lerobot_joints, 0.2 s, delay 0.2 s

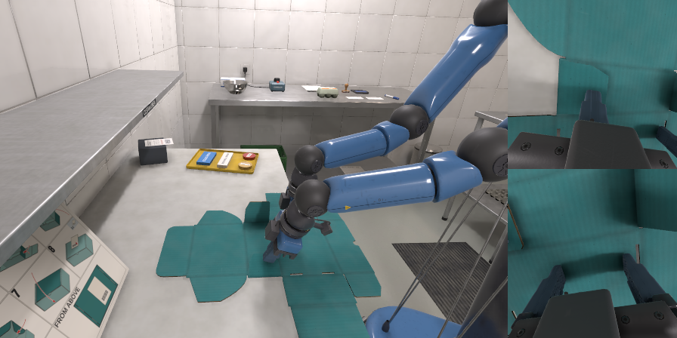R joints -17 33 50 -3 -76 18, 626 -62 867, 15 0 -99, -1 -100 0, 85. L joints -11 41 34 15 -55 1, 697 46 875, 31 -28 -91, -10 -96 26, 0. Torso joints 777. Base. Camera 809 613 1387, -10 -90 -43, -99 10 3
{"right_j1.pos": -16.6, "right_j2.pos": 33.2, "right_j3.pos": 50.1, "right_j4.pos": -2.5, "right_j5.pos": -75.5, "right_j6.pos": 17.8, "right_grip.pos": 91, "left_j1.pos": -11.1, "left_j2.pos": 41.3, "left_j3.pos": 33.7, "left_j4.pos": 15.1, "left_j5.pos": -55.0, "left_j6.pos": 1.4, "left_grip.pos": 0, "t1.pos": 777.4, "forward.pos": 0.0, "left.pos": 0.0, "turn_left.pos": 0.0}

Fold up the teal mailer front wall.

{"right_j1.pos": -16.6, "right_j2.pos": 34.0, "right_j3.pos": 46.4, "right_j4.pos": -2.4, "right_j5.pos": -72.4, "right_j6.pos": 17.8, "right_grip.pos": 91, "left_j1.pos": -7.1, "left_j2.pos": 38.0, "left_j3.pos": 45.2, "left_j4.pos": 15.5, "left_j5.pos": -64.7, "left_j6.pos": -0.3, "left_grip.pos": 0, "t1.pos": 776.2, "forward.pos": -0.1, "left.pos": 0.0, "turn_left.pos": 0.0}
